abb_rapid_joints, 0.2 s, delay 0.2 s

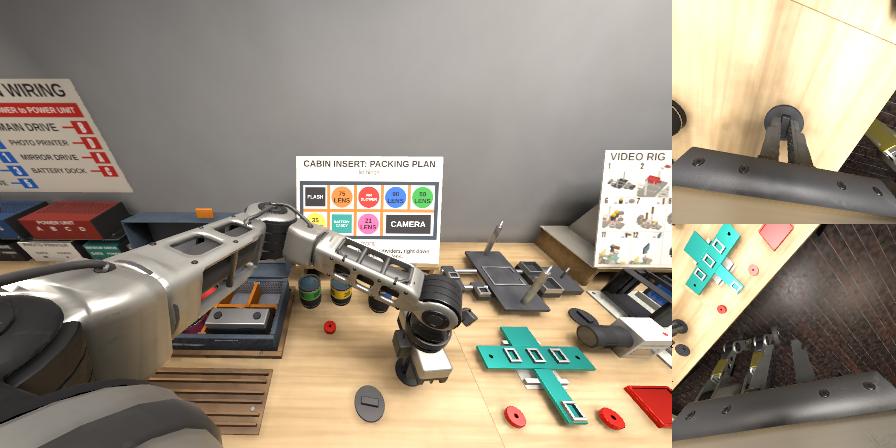R joints 84 80 -60 120 102 -111 42, 330 -351 272, 0 0 -100, 0 -100 0, 22. L joints 72 20 -97 103 70 -81 30, 368 27 22, 0 0 -100, -81 -58 0, 11. Torso joints 466. Base. Head 31 34. Camera 115 46 507, 70 43 -57, 52 -85 0
T_ROB_R: MoveAbsJ [84.1,80.4,-60.1,120.0,101.7,-111.3,41.8], vmax, fine, tool0;
T_ROB_R: g_MoveTo 22.3;
T_ROB_L: MoveAbsJ [72.2,20.4,-96.6,102.5,70.5,-81.5,30.0], vmax, fine, tool0;
T_ROB_L: g_MoveTo 11.0;
Set_torso [465.6];
Set_base [0.0,0.0,0.0];
Set_head [31.4,34.5];

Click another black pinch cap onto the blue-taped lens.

T_ROB_R: MoveAbsJ [84.0,80.4,-60.2,120.0,101.6,-111.2,41.8], vmax, fine, tool0;
T_ROB_L: MoveAbsJ [76.1,21.5,-94.3,105.4,74.8,-84.5,31.1], vmax, fine, tool0;
T_ROB_L: g_MoveTo 0.5;
Set_torso [466.5];
Set_head [31.3,34.5];
